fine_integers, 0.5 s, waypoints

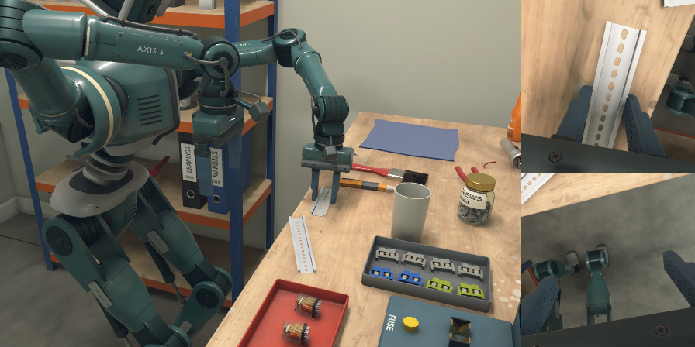R 401 -264 186, 0 0 -100, 0 -100 0, 110. L 521 40 14, 1 -10 -99, -100 -5 0, 34. Camera 760 -1007 576, -32 84 -43, 93 36 0
40101,-26440,18558,-31413,-7,2,11000,52076,3956,1420,22250,-21125,1171,3380

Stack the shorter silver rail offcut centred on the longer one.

40101,-26439,18558,-31413,-7,2,11000,52220,-1241,7014,22919,-20411,1201,30
